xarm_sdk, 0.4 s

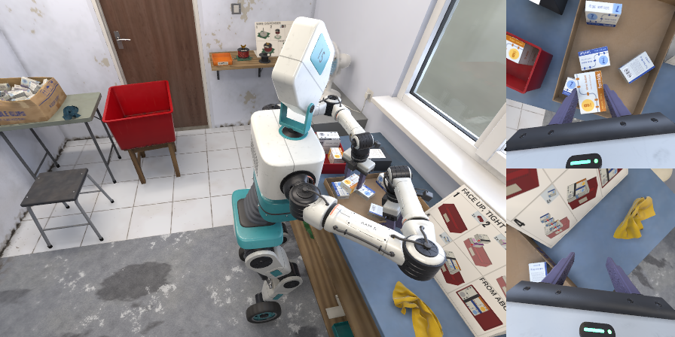R 432 -253 133, 20 -24 -95, -78 -62 0, 78. L 404 36 112, 17 8 -98, 44 -90 0, 59. Base. Camera -185 -707 955, 12 72 -68, 99 -15 1
right.set_servo_cartesian([431.9, -253.5, 132.5, -179.8, -18.3, -51.5])
right.set_gripper_position(519)
left.set_servo_cartesian([404.3, 35.9, 111.9, 179.9, -10.6, 26.0])
left.set_gripper_position(393)
base.move(0.0, 0.0, 0.0)

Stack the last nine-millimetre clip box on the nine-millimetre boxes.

right.set_servo_cartesian([466.4, -186.1, 127.9, -178.9, -19.9, -38.0])
right.set_gripper_position(565)
left.set_servo_cartesian([418.2, 115.4, 124.7, 179.9, -10.9, 43.6])
left.set_gripper_position(327)
